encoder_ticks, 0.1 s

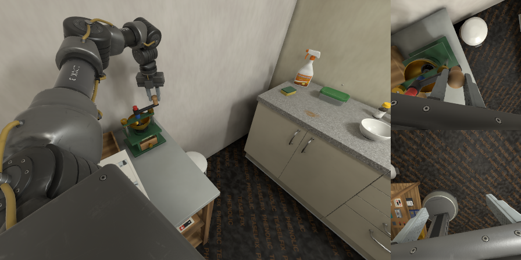R joints 128 43 -125 102 -77 25 143, 514 -366 1167, 0 0 -100, 0 -100 0, 110. L joints 111 59 -129 54 -77 21 126, 503 667 1057, 2 -1 -100, 67 -74 2, 28. Torso joints 827. Base. Head 42 44. Camera 109 56 1527, 54 48 -69, 67 -74 0
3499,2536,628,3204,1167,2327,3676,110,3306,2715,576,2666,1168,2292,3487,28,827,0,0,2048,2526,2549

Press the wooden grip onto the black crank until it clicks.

3499,2537,628,3205,1167,2327,3677,110,3274,2668,552,2595,1154,2332,3458,0,827,0,0,2048,2526,2549
